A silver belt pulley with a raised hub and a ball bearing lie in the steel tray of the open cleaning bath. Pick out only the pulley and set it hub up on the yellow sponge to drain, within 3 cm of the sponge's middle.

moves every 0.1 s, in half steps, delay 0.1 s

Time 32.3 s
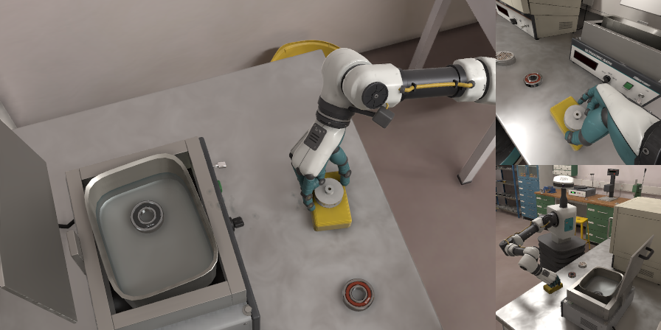C564 R535785377525592469420501440045t515506625i515588626m506544574r490540566l479539559e621749406

R500468500498500499500
R497454503497500497500
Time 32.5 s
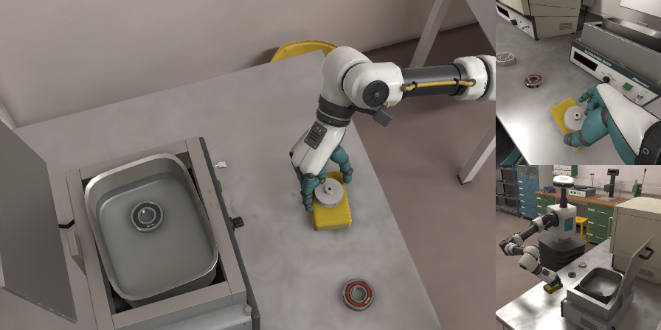C564 R535784377525592469420501440050t515502625i515592626m506544574r490540566l479539559e621748407

R494442508488500493500
R490436512479500485500
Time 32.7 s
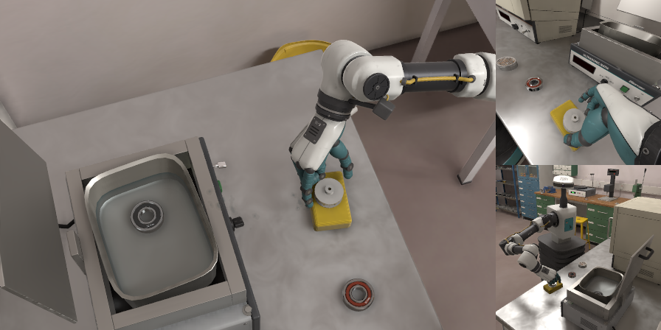C564 R535779377526591467420501440051t515502625i515592626m506544574r490540566l479539559e620748407

R486438517472500480500
R482444522471500479500
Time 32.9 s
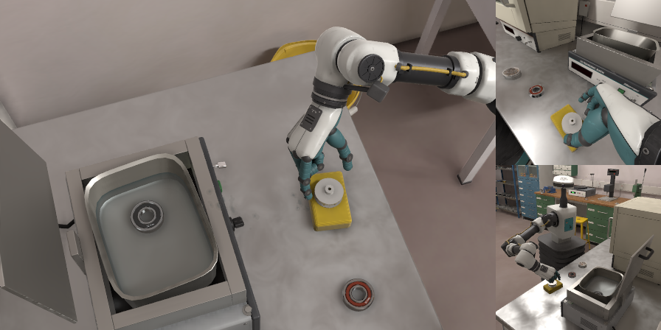C564 R534773379531586460420500440051t515502625i515592626m506544574r490540566l479539559e616750405

R483448525474500481500
R483452525478500482500
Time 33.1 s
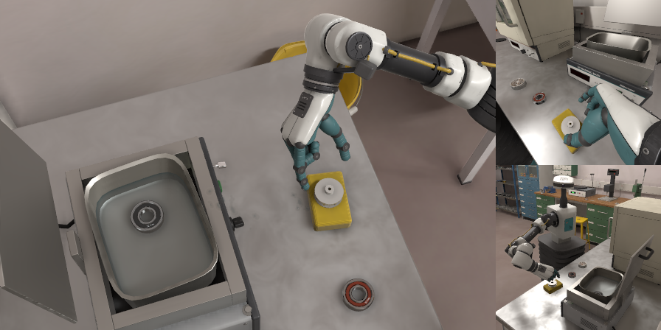C564 R532768381536579451420499440051t515502625i515592626m506544574r490540566l479539559e609753402

R486460520486500489500
R490472512
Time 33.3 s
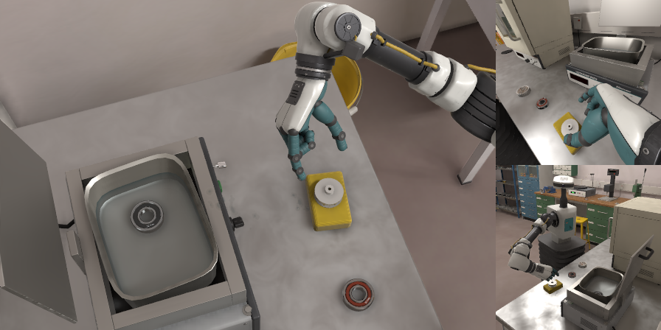C564 R530763383540574446420500440051t515502625i515592626m506544574r490540566l479539559e602753399

R495484506498498499500
hold
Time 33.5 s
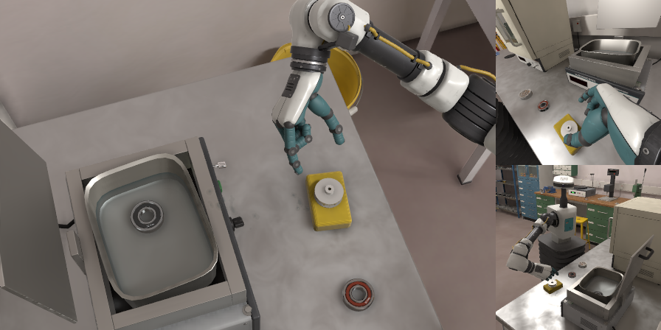C564 R529761385541572445420499440051t515502625i515592626m506544574r490540566l479539559e598752397

hold
hold
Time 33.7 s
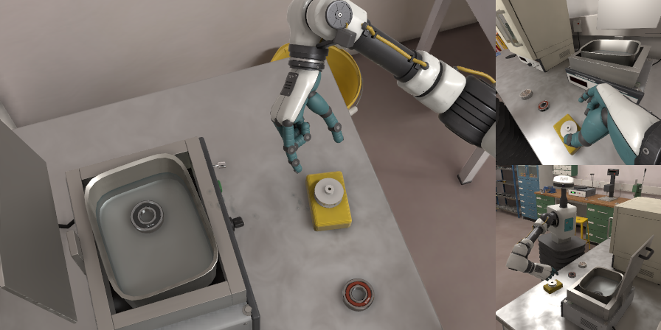C564 R529761385542572445421500439051t515502625i515592626m506544574r490540566l479539559e596752396

hold
hold
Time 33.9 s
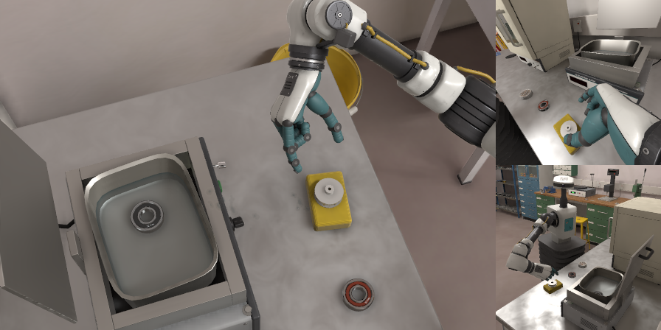C564 R529761385542572445421500439051t515502625i515592626m506544574r490540566l479539559e596752396

hold
hold
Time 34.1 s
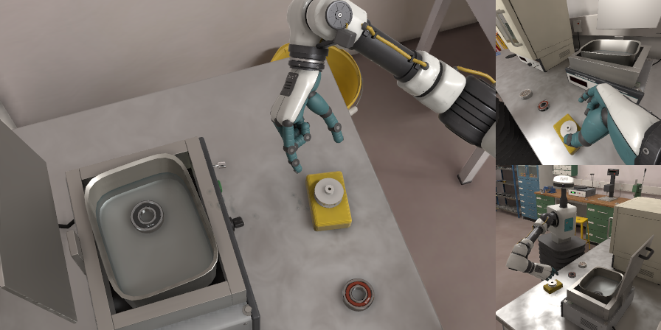C564 R529761385542572445421500439051t515502625i515592626m506544574r490540566l479539559e596752396

hold
hold
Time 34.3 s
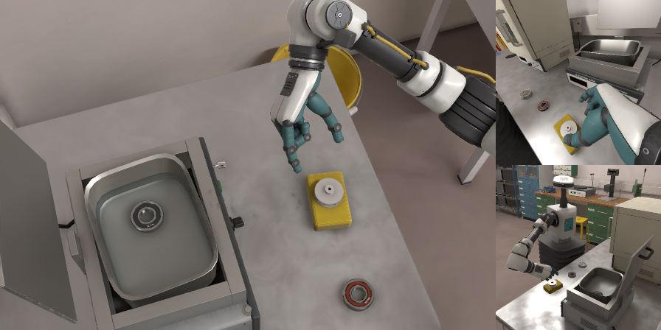C564 R529761385542572445421500439051t515502625i515592626m506544574r490540566l479539559e596752396

hold
hold
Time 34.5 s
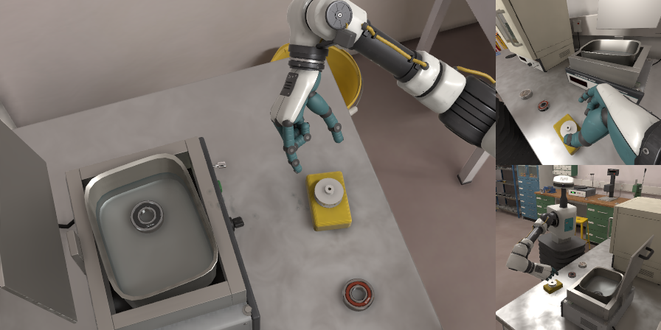C564 R529761385542572445421500439051t515502625i515592626m506544574r490540566l479539559e596752396

hold
hold
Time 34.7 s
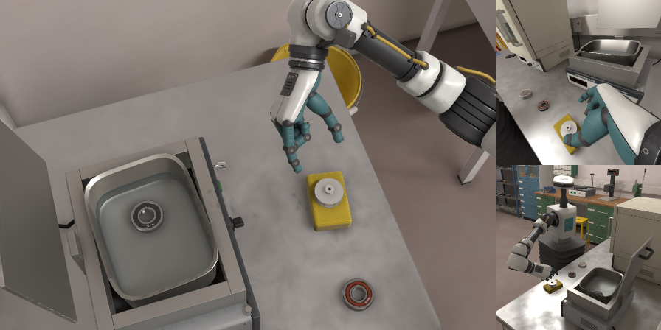C564 R529761385542572445421500439051t515502625i515592626m506544574r490540566l479539559e596752396

hold
hold
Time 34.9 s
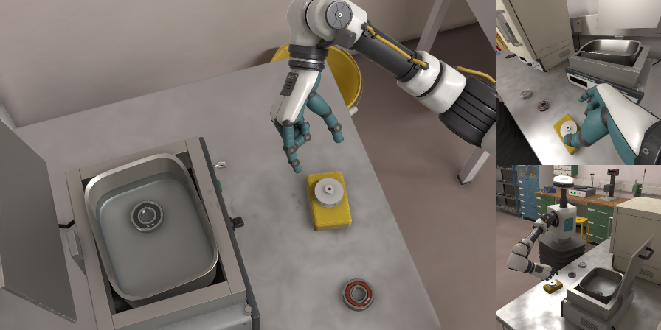C564 R529761385542572445421500439051t515502625i515592626m506544574r490540566l479539559e596752396

hold
hold
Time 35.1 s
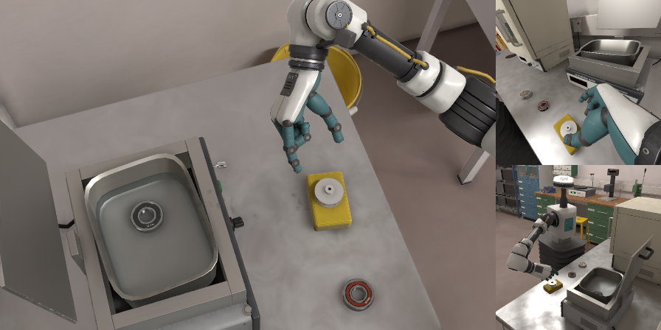C564 R529761385542572445421500439051t515502625i515592626m506544574r490540566l479539559e596752396

done
